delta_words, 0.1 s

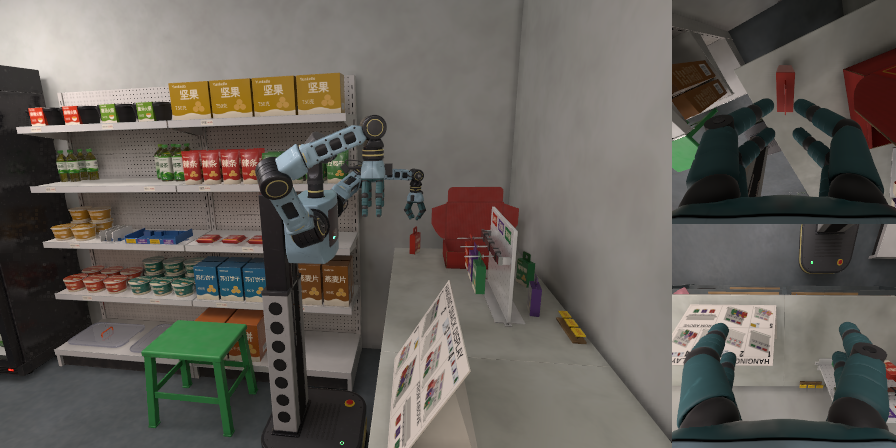R 98 238 1106, 0 100 0, 17 0 99, 112, tips 19 -66 131, 19 66 131, -19 66 131, -19 -66 131. L 401 502 2051, 0 100 0, 83 0 -56, 20, tips 19 18 131, 19 -18 131, -19 -18 131, -19 18 131. Base. Camera 701, -1 25 97, 100 4 0

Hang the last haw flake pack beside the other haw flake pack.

R right 0i500500500m500500500 L right 1 down 13i500499500m500500500r500500500 B500500500
